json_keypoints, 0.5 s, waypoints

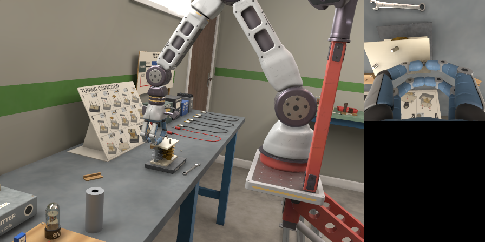R 710 35 93, 1 0 -100, 5 100 0, 5, tips 18 -10 130, 18 10 130, -18 6 130, -18 -6 130. Base. Camera 281 1070 442, 29 -93 -22, -94 -32 9
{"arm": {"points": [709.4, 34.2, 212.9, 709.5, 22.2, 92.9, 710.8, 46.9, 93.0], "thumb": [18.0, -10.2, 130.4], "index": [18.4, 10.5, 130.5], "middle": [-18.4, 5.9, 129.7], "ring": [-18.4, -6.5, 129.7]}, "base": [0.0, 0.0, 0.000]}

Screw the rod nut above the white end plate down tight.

{"arm": {"points": [700.2, 19.6, 211.8, 692.1, 14.5, 91.7, 709.5, 24.5, 91.8], "thumb": [18.0, -6.8, 128.6], "index": [18.4, 6.1, 127.8], "middle": [-18.4, 2.9, 128.0], "ring": [-18.4, -3.4, 128.0]}}
